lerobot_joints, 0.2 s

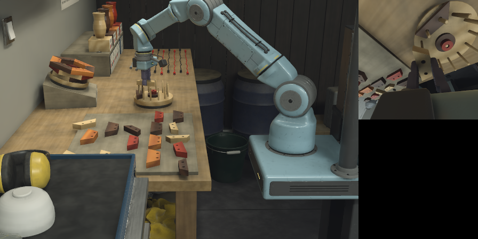R joints 26 46 -18 73 -7 75 -43, 558 -363 107, -2 0 -100, -39 -92 0, 23. Torso joints 498. Camera 429 1436 603, 0 -94 -34, -100 0 0
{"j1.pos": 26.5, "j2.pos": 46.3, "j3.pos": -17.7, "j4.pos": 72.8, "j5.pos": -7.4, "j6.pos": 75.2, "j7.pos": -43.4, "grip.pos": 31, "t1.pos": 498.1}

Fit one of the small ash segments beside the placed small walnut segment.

{"j1.pos": 26.6, "j2.pos": 46.4, "j3.pos": -17.4, "j4.pos": 73.4, "j5.pos": -6.6, "j6.pos": 73.9, "j7.pos": -43.1, "grip.pos": 0, "t1.pos": 498.1}
